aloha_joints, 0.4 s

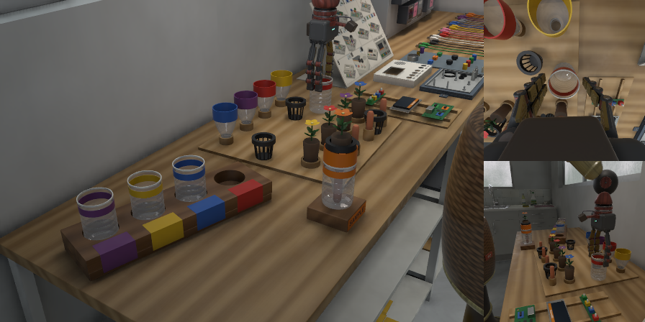R joints 8 44 24 66 0 47 -30, 737 -100 104, 0 0 -100, 36 -93 0, 82. Torso joints 295. Base. Camera -303 927 614, 72 -51 -47, -59 -81 -3
[0.144, 0.760, 0.411, 1.151, 0.007, 0.814, -0.522, 0.62, 0.295, 0.000, 0.000, 0.000]

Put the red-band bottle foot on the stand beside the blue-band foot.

[0.144, 0.772, 0.382, 1.172, 0.007, 0.809, -0.522, 0.41, 0.295, 0.000, 0.000, 0.000]
